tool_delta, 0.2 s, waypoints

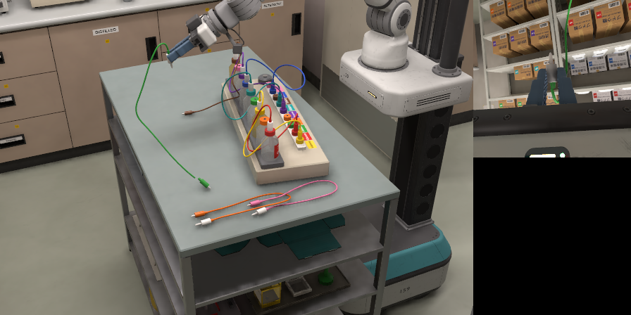R -179 603 1398, -83 55 -12, 11 -5 -99, 14. Base. Camera 924, -1 55 84, 100 3 0

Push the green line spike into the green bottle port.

R489481494501497501486 B500500500
